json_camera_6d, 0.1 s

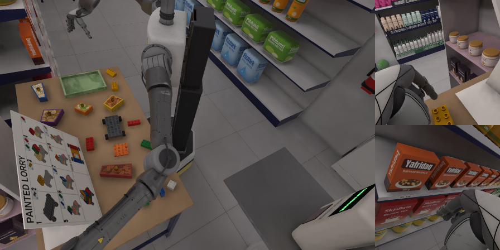R -596 -506 1112, -16 61 77, -91 -39 12, 104, tips 9 -10 133, 25 112 135, 7 113 135, -11 113 131. L -394 429 640, -31 26 91, 90 -22 37, 48, tips 11 -7 134, 16 -95 136, 7 -47 80, -11 -44 71. Base. Camera 867, 16 -61 -77
{"right": {"position": [-0.596, -0.506, 1.112], "rotation": [-0.375, 0.688, -0.621, -0.914, -0.387, 0.124], "gripper": 0.104, "thumb": [0.009, -0.010, 0.133], "index": [0.025, 0.112, 0.135], "middle": [0.007, 0.113, 0.135], "ring": [-0.011, 0.113, 0.131]}, "left": {"position": [-0.394, 0.429, 0.640], "rotation": [-0.300, -0.940, 0.160, 0.900, -0.224, 0.373], "gripper": 0.048, "thumb": [0.011, -0.007, 0.134], "index": [0.016, -0.095, 0.136], "middle": [0.007, -0.047, 0.080], "ring": [-0.011, -0.044, 0.071]}, "base": [0.000, 0.000, 0.000]}

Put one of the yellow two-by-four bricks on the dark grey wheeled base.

{"right": {"position": [-0.596, -0.506, 1.112], "rotation": [-0.375, 0.688, -0.621, -0.914, -0.387, 0.124], "gripper": 0.104, "thumb": [0.009, -0.010, 0.133], "index": [0.025, 0.112, 0.135], "middle": [0.007, 0.113, 0.135], "ring": [-0.011, 0.113, 0.131]}, "left": {"position": [-0.398, 0.440, 0.653], "rotation": [-0.297, -0.941, 0.158, 0.903, -0.223, 0.368], "gripper": 0.048, "thumb": [0.011, -0.007, 0.134], "index": [0.016, -0.095, 0.135], "middle": [0.007, -0.047, 0.080], "ring": [-0.011, -0.044, 0.071]}, "base": [0.000, 0.000, 0.000]}
